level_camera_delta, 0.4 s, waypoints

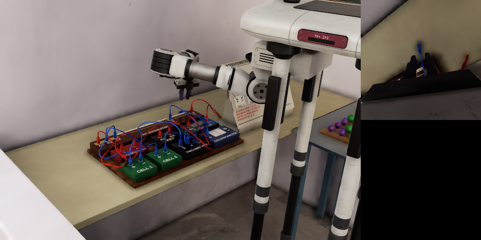R 39 770 1915, -9 95 29, 93 -2 37, 23. Base. Camera 1676, 1 42 91, 100 -3 0

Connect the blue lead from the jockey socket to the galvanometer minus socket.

R500529502504500501519 B500500500
